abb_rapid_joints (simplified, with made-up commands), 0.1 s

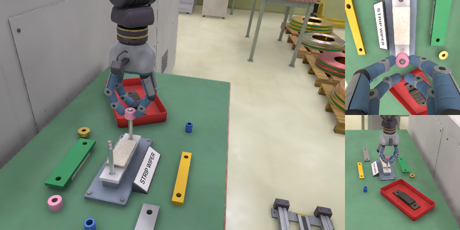R joints 36 28 105 1 47 -36, 744 -314 116, 1 0 -100, 100 -1 1, 20, tips 19 -18 147, 18 18 147, -18 10 144, -18 -10 144. Torso joints 340. Base. Camera 578 185 433, 12 -83 -54, -98 -19 6
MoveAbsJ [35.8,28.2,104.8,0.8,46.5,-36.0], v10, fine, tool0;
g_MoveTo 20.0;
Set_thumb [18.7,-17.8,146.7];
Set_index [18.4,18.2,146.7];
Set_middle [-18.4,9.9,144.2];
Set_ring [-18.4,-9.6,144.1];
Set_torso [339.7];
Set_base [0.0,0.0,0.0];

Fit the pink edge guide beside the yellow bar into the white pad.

MoveAbsJ [35.9,30.6,105.8,0.8,43.1,-36.1], v150, fine, tool0;
g_MoveTo 5.1;
Set_thumb [18.7,-12.6,144.8];
Set_index [18.4,9.2,143.7];
Set_middle [-18.4,9.5,144.0];
Set_ring [-18.4,-9.2,144.0];
